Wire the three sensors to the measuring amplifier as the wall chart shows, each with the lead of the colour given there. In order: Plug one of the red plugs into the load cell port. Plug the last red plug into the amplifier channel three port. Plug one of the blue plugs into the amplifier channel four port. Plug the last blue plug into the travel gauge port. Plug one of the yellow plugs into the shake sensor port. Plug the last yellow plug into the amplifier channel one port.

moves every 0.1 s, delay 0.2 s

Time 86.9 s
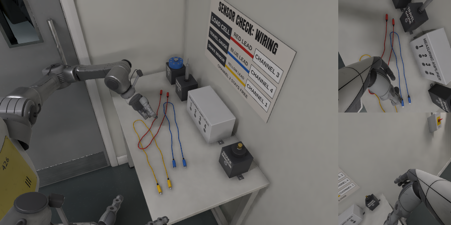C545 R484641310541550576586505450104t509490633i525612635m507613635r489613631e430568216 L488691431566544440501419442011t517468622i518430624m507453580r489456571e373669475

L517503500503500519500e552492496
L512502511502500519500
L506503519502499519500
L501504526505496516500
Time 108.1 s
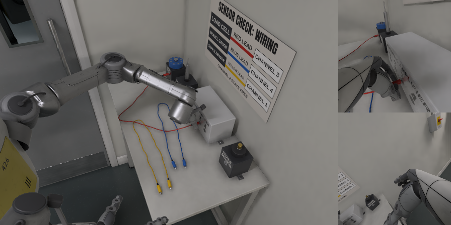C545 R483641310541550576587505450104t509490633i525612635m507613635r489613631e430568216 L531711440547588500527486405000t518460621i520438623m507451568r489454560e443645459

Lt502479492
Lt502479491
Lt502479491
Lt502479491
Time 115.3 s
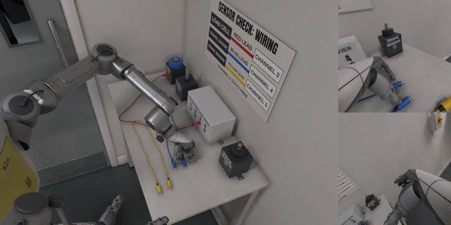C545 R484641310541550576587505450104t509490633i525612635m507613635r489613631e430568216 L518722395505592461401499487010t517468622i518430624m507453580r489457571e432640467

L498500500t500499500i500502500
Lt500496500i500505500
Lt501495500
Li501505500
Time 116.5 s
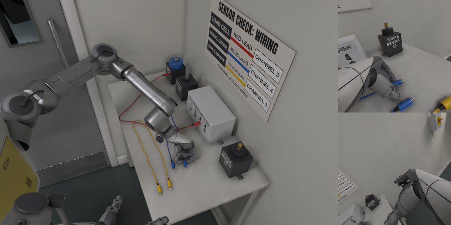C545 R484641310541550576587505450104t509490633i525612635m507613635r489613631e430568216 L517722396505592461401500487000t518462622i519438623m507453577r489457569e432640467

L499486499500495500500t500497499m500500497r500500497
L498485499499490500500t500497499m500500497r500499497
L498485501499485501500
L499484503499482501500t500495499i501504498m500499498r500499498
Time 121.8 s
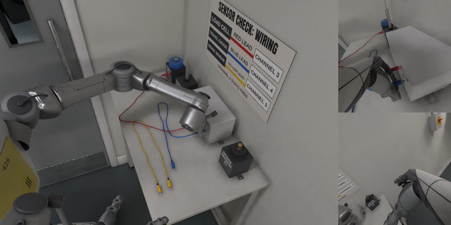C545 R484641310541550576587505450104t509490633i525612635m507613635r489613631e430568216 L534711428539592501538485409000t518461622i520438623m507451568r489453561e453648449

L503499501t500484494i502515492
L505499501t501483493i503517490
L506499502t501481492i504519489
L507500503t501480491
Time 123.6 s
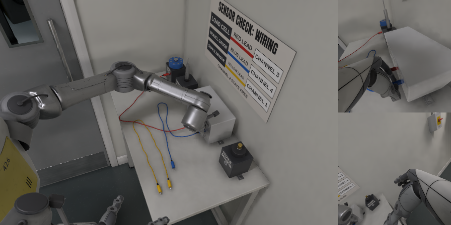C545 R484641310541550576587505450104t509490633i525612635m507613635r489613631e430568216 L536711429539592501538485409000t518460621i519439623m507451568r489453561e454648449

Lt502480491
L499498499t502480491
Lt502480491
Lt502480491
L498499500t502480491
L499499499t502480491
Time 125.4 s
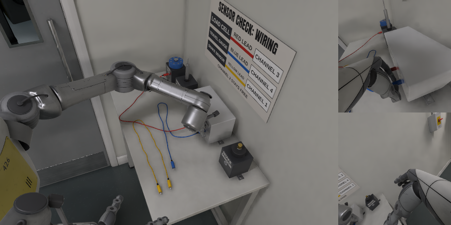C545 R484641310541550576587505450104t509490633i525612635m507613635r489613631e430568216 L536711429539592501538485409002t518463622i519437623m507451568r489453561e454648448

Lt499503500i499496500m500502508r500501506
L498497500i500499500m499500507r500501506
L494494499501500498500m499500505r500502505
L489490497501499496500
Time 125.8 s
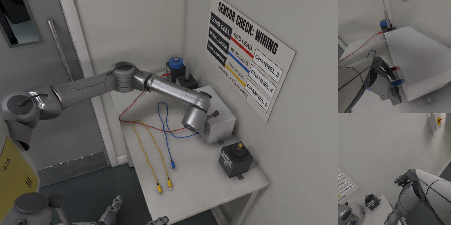C545 R484641310541550576587505450104t509490633i525612635m507613635r489613631e430568216 L536711429539592501538485409010t517468622i518430623m507453575r489455566e454648448

L484483494502498495500r500501502
L481477492503499493500
L481476490503503493500e493482509
L481480489503507495500e492480510
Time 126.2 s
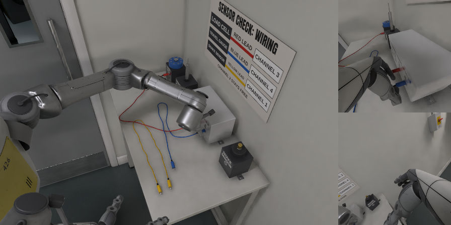C545 R484641310541550576587505450104t509490633i525612635m507613635r489613631e430568216 L532707428544590503538485409010t517468622i518430623m506453579r489457571e452647451

L484486489503513498500e491483510
L487491489503517500500e490491509
L489492489502518501500e488492511
L488494489502519501500
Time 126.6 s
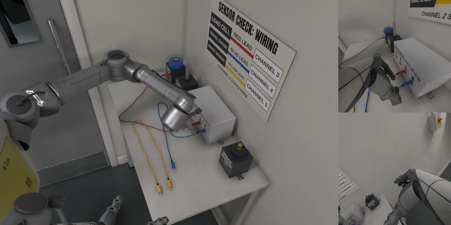C545 R484641310541550576587505450104t509490633i525612635m507613635r489613631e430568216 L525699423551586502527487405010t517468622i518430623m506454579r489457571e447639456

L488495489502519501500
L488495489502519501500
L488496489502519501500
L488497489502519501500
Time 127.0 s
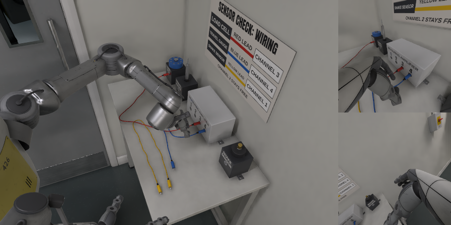C545 R484641310541550576587505450104t509490633i525612635m507613635r489613631e430568216 L520696418549587491500490400010t517468622i518430623m506454579r489457571e442635461

L488498488502518500500
L488498488502518500500
L488499489502519501500e485500509
L488500488502519501500e486499508
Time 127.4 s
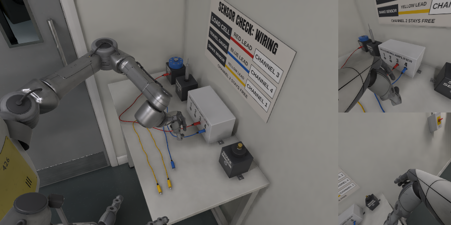C545 R484641310541550576587505450104t509490633i525612635m507613635r489613631e430568216 L515696413545588481472494404010t517468622i518430623m506453579r489457571e436632465

L488501489502519500500
L488501489502519500500
L488503489502518501500
L489504488501518501500
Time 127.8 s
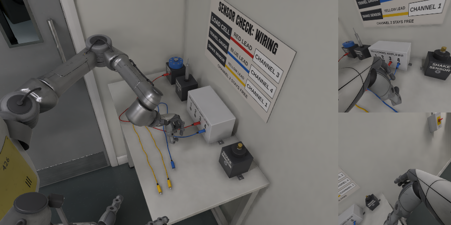C545 R484641310541550576587505450104t509490633i525612635m507613635r489613631e430568216 L510696408537589473446497416010t517468622i518430623m506453579r489457571e429631469

L489505488501519501500
L490506490502519500500
L493509492502519500500
L495513494502519500500
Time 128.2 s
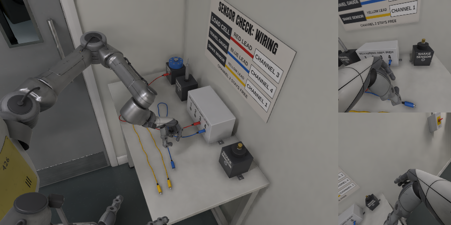C545 R484641310541550576587505450104t509490633i525612635m507613635r489613631e430568216 L505698403527590467425498434010t517468622i518430623m506453579r489457571e424629471

L497514497502518500500
L499514498502518501500
L499514498501516501500
L500511499501513500500
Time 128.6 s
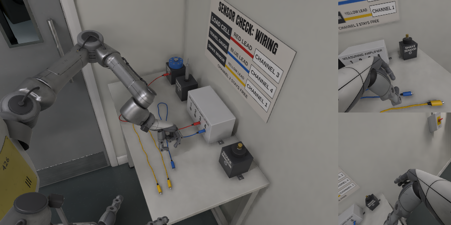C545 R484641310541550576587505450104t509490633i525612635m507613635r489613631e430568216 L503704400517592464410500457010t517468622i518430623m506453579r489457571e421629473

L500508500501509500500
L500504499500506500500
hold
hold
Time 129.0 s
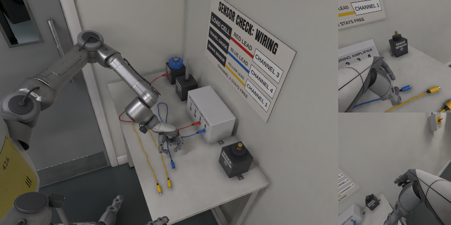C545 R484641310541550576587505450104t509490633i525612635m507613635r489613631e430568216 L503709400509593463403500476010t517468622i518430623m506453579r489457571e420629473

L499500499
L499503498
L500508495
L501514491
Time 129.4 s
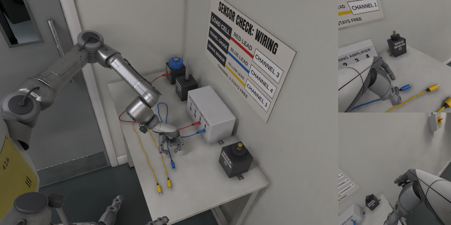C545 R484641310541550576587505450104t509490633i525612635m507613635r489613631e430568216 L503709400508592463402500478010t517468622i518430623m506453579r489457571e420629473

L501519488
L501520488
L501518489
L500513493
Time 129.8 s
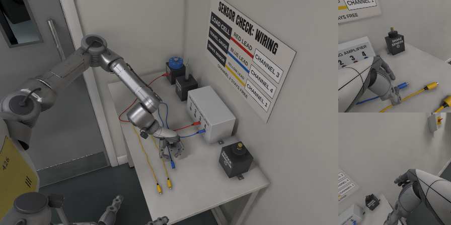C545 R484641310541550576587505450104t509490633i525612635m507613635r489613631e430568216 L503716396508592463402500478010t517468622i518430623m506453579r489457571e423635472

L499508497
L499503499
hold
Lt500499500i500501500
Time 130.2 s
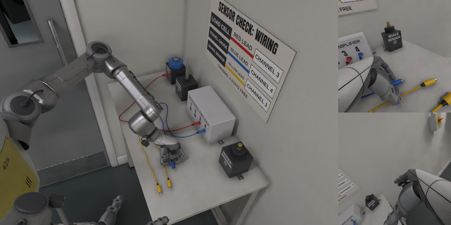C545 R484641310541550576587505450104t509490633i525612635m507613635r489613631e430568216 L504722394508592463402500478010t517468622i518430623m506453579r489457571e426640470

Lt500496499i500504499m500499498r500499498
Lt501493498i501508497m500500496r500500497
Lt500492498i501509497r500500497
Lt500493499i501507498m500500497r500500497
Lt500496500m500500497r500500497
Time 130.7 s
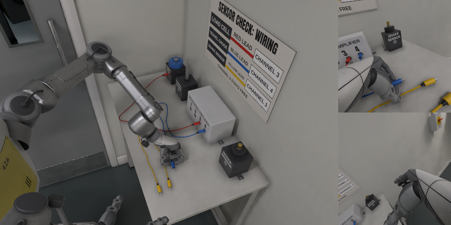C545 R484641310541550576587505450104t509490633i525612635m507613635r489613631e430568216 L504722394508592463402500478005t517465621i519434622m506453577r489456569e426640470

Lt500498501i500501501m500500497r500500497
Lt500499500m500500497r500499497
Lt500498500m500499497r500499497
Li500503499
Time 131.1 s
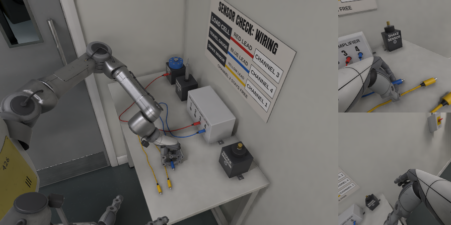C545 R484641310541550576587505450104t509490633i525612635m507613635r489613631e430568216 L504722394508592463402500478000t518461621i519437622m507453573r489456566e426640470

L499499499t500498500r500499499
L499495499t500497499r500499499e503494499
L499489499500499500500i500502500m500499499r500499499
L499478500500495500500t500497499m500499500
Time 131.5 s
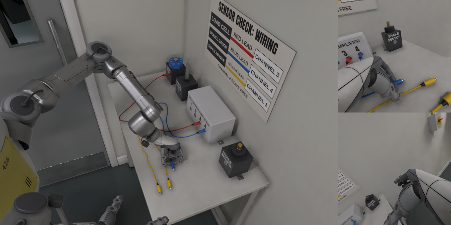C545 R484641310541550576587505450104t509490633i525612635m507613635r489613631e430568216 L504722394508592463402500478001t518462621i519437622m507452570r489455563e426640470

L498471503499491500500t500497499i501503499
L497468512498487501500t500497499i501504498
L495470523498483502500t500496499i501505498
L494478532498482501500t500495499i501506498m500500499
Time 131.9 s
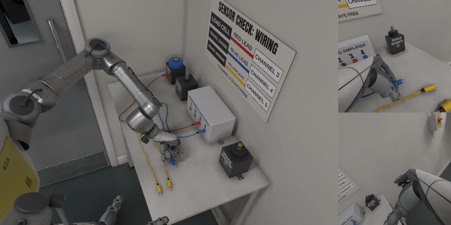C545 R484641310541550576587505450104t509490633i525612635m507613635r489613631e430568216 L504714394511592463404500471001t518461621i519436623m507452570r489454562e425635471

L494486538498482501500t500494498r500499499
L493491541497482502500t500493498i501507497m500500498
L494493542497482502500t500492497i501508496
L494494541498482501500t500495499i500505498r500500499
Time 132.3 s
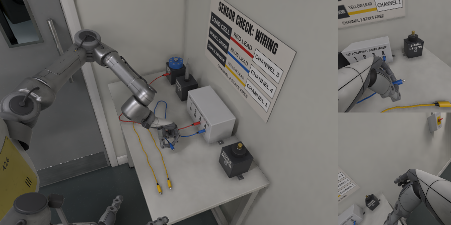C545 R484641310541550576587505450104t509490633i525612635m507613635r489613631e430568216 L502705407519591463415497447000t518461622i519438623m507451569r489454562e416628474

L493494541498482501500t500498499i500502499
L493494541498482501500t500498499m500500501r500501501
L494495542498482502500t500498499m500500502
L493497542498482502500t500496499i501504498
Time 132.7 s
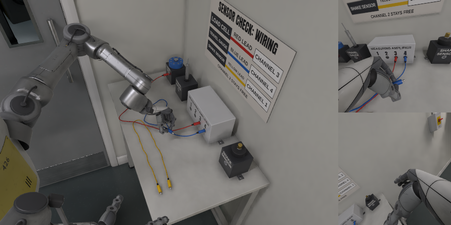C545 R484641310541550576587505450104t509490633i525612635m507613635r489613631e430568216 L500702426527590465433492427000t518461622i519438623m507452568r489453560e407623477

L494497541498482501500
L494498541498482501500
L493499541498482502500
L493499541498482502500
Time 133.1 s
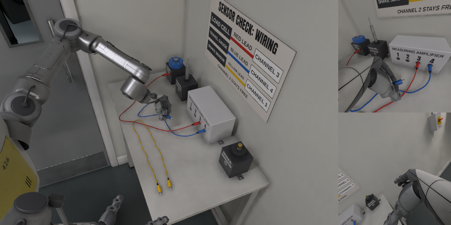C545 R484641310541550576587505450104t509490633i525612635m507613635r489613631e430568216 L498701445534589470455487412000t518461622i519437623m507452570r489454562e400619477

L494499541498482501500
L494501541498482501500
L493502541498482502500
L493502541498482502500
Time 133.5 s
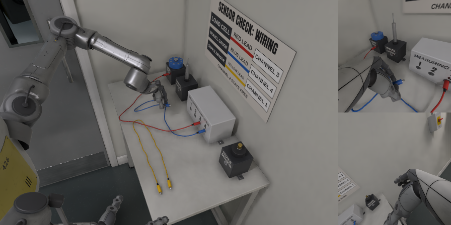C545 R484641310541550576587505450104t509490633i525612635m507613635r489613631e430568216 L496701464539589476480483403000t518461622i519437623m507452570r489454562e396617478

L495503541499482501500t500496499r500500501e506501499
L498507539499482501500t500495499i501505498e509506500
L502510536498482501500t500494498i501506497m500500499r500500499e514512500
L507515527498484501500t500493498i501507497r500499498
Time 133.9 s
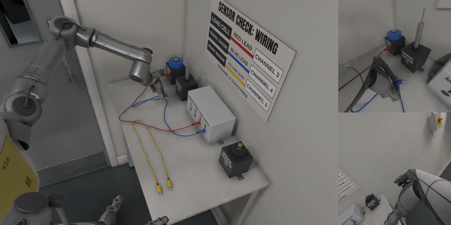C545 R484641311541550576587505450104t509490633i525612635m507613635r489613631e430568216 L493703482542589484508479402000t518461622i519437623m507452570r489454562e396617478

L513516517499487501500t500492497i501508496
L512513508500491501500t500491497m500500499
L508508503500494500500t500492497i501508496
L503502500t500493497i501507497
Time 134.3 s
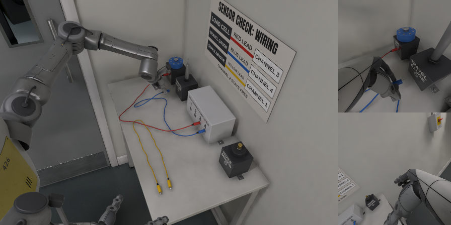C545 R484641311541550576587505450104t509490633i525612635m507613635r489613631e430568216 L497709495544590491530476408000t518461622i519438622m507452569r489453561e403623477

Lt500496499i501504499
Lt500497499m500500501r500500501
Lt500497499r500501501
Lt500497499m500500502
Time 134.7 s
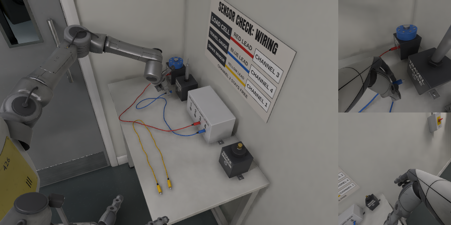C545 R484641310541550576587505450104t509490633i525612635m507613635r489613631e429568216 L499711496544590493535476410000t518460622i519438623m507452568r489453560e406626477

L500499499t500495499r500501501
L502498500500499501500t500492497i501508496
L505497501500499502500t500490496i501509495m500500499
L510497502499499503500t501490496i502510495r500499499
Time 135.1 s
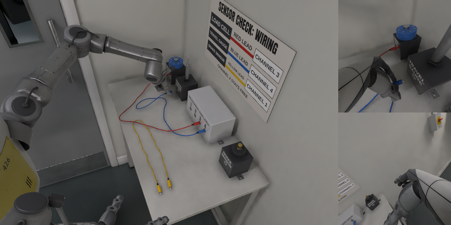C545 R484641310541550576587505450104t509490633i525612635m507613635r489613631e429568216 L499712496544590493535476410000t518461622i519438623m507452570r489454562e407626477

L514497504t501490497m500500498
L512497503500500502500t501490497
L508498503500500501500t500490497i501509496r500500499
L505498502t501491497
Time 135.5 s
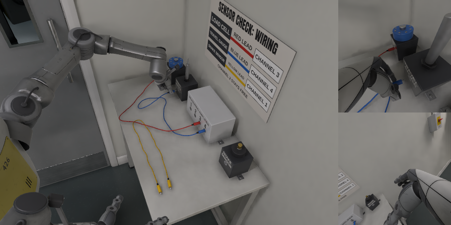C545 R484641310541550576587505450104t509490633i525612635m507613635r489613631e429568216 L503711498541591493537476410000t518460622i520438623m507452569r489454561e411628476

L503498500t501491497
L502498500t500491496
Lt501490496
L502499500t501488495i502511494
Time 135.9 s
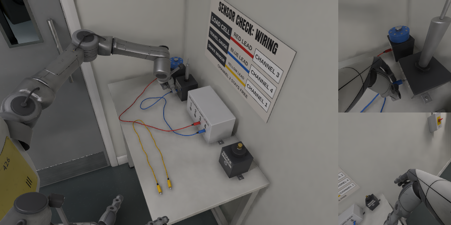C545 R484641310541550576587505450104t509490633i525612635m507613635r489613631e429568216 L506711499540591492538476410000t518460622i519438623m507452568r489454560e414630475

L502499500t501486494i502513493
L503498500t501484493i503515492
L504498500t502482492i504517491
L506499501t502480491i504519489
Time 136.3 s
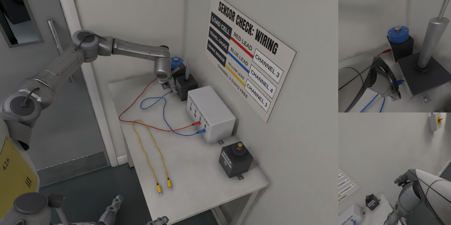C545 R484641310541550576587505450104t509490633i525612635m507613635r489613631e429568216 L507711499540591493538476410000t518460622i519438623m507452568r489454560e415630475

L507499502t502479490i503520488
L507499502t502479490
L507499502t502478490
Lt502479490
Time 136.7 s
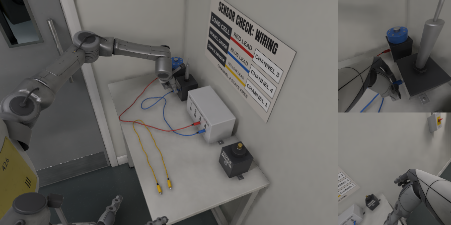C545 R483641310541550576587505450104t509490633i525612635m507613635r489613631e430568216 L508711500540591493538476410000t518460622i519439623m507452568r489454560e416631474

Lt502479490i504519489
Lt502478490
Lt502478490
Lt502478490
L502500500t502478490
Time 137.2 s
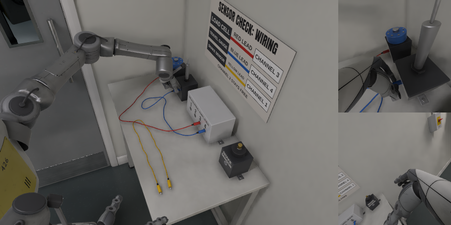C545 R483641310541550576587505450104t509490633i525612635m507613635r489613631e430568216 L509711500540591493538476410000t518460622i519439623m507452568r489454560e417631474

L500500499t502478490
L498500498t502479490
L497500497t502479490
L497499497t502479490
Lt502479490
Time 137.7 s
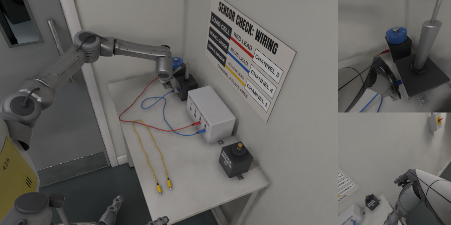C545 R484641310541550576587505450104t509490633i525612635m507613635r489613631e430568216 L509711500540591493538476410000t518460622i519439623m507452568r489454560e416631475

Lt502479490
Lt502479491
L499498499t502479491
Lt502479491
Lt502479490
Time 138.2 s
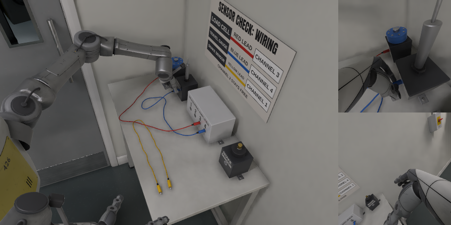C545 R484641310541550576587505450104t509490633i525612635m507613635r489613631e429568216 L509711500540591493538476410000t518460622i519439623m507452568r489454560e416630475

Lt502479490
Lt502482492i503517491
Lt500492497i501507497
Lt500501500i499500500
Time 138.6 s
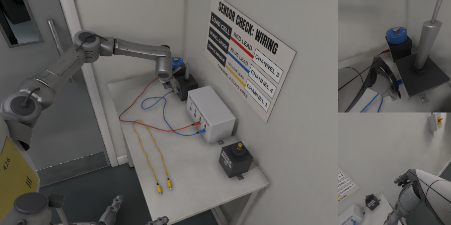C545 R484641310541550576587505450104t509490633i525612635m507613635r489613631e429568216 L509711500540591493538476410000t518460622i519439623m507452568r489454560e416630475

Li499499500
Lt500501500
Lt500501500i500499500
Lt500502500i500498500
Lt499507500i499493500m500501502r500501502
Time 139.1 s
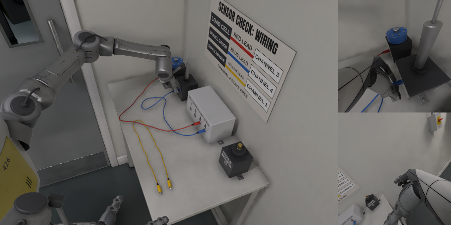C545 R484641310541550576587505450104t509490633i525612635m507613635r489613631e429568216 L508711500540591493538476410001t518462623i519437623m507452568r489454560e416630475

Li499492500m500501506r500501506
Li499495500m500502508r500503507
Li500499500m500501508r500502507
L495495497501500499500i500501500m500500506r500501505
L491491496501499497500m500499504
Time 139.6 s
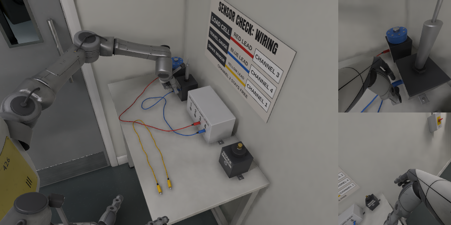C545 R484641310541550576587505450104t509490633i525612635m507613635r489613631e429568216 L508711500540591493538476410010t517468623i518429623m507453573r489455566e416630475

L485484494502498495500r500500502
L482478490503499493500
L482476481503501493500
L485478471503504494500
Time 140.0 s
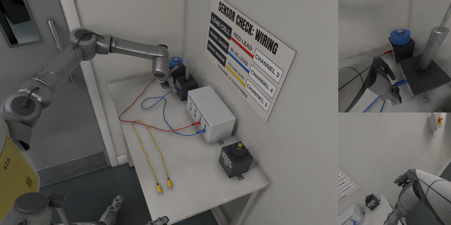C545 R484641311541550576587505450104t509490633i525612635m507613635r489613631e429568216 L505707499544590495538476411011t516469623i518430623m507453579r489457571e411627476

L491484462503510497500
L497490457503516499500
L500494455502519500500
L500495455502519500500
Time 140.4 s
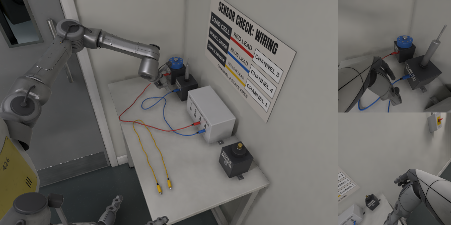C545 R484641310541550576587505450104t509490633i525612635m507613635r489613631e429568216 L499699487551586496529478407011t516469623i518430623m507453580r489457571e401620477

L499495455503519500500
L499495454503519500500
L500496454503519500500
L500497454502519500500
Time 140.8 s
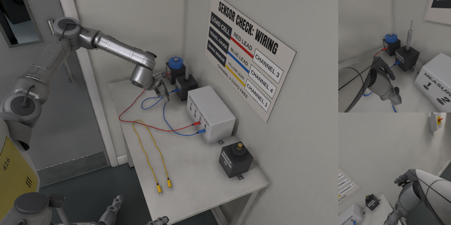C545 R484641310541550576587505450104t509490633i525612635m507613635r489613631e430568216 L499697468549586486502483402011t516469623i518430623m507453580r489457571e400618477

L500497455502519500500
L500497455503519500500
L499498455503519500500e512502498
L500499454503519500500
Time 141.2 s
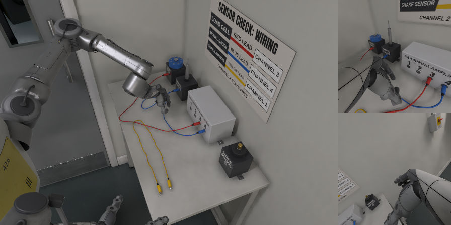C545 R484641310541550576587505450104t509490633i525612635m507613635r489613631e430568216 L500696448544587477475487404011t516469623i518430623m507453580r489457571e402618477

L500499454502519499500
L500500454502519499500
L500501455503519500500
L500501455503519500500
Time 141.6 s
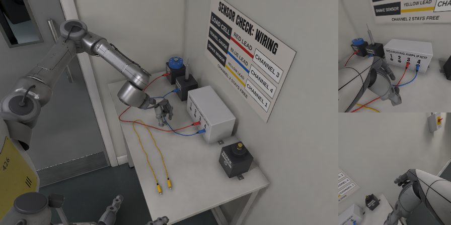C545 R484641310541550576587505450104t509490633i525612635m507613635r489613631e430568216 L499696428536588470449492415011t516469623i518430623m507453580r489457571e407620476

L500502454503519500500
L500502454503519500500
L499502454502519499500e525507491
L499503454502519499500
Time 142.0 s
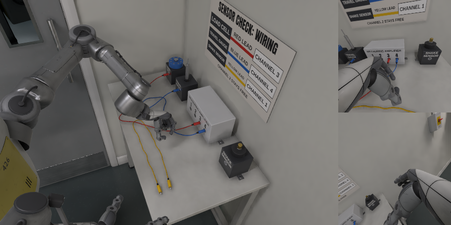C545 R484641310541550576587505450104t509490633i525612635m507613635r489613631e430568216 L499697408527590465426495432011t516469623i518430623m507453580r489457571e416625474

L500506456503519500500
L500511458503519500500
L500517466502517500500
L500523477502515500500
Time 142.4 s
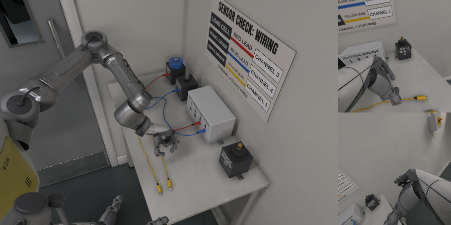C545 R484641310541550576587505450104t509490633i525612635m507613635r489613631e430568216 L499699389516591463410498456011t516469623i518430623m507453580r489457571e427629470

L499521488501511499500
L499514496501506499500
L499507499500503500500
L499502500
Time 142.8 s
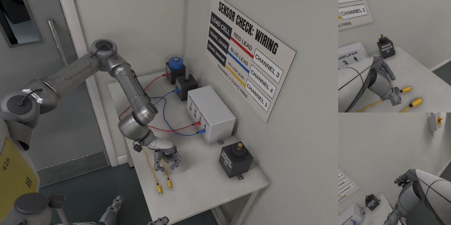C545 R484641310541550576587505450104t509490633i525612635m507613635r489613631e430568216 L499708378508593464403500477011t516469623i518430623m507453580r489457571e434635466

hold
hold
L500503498
L500507495
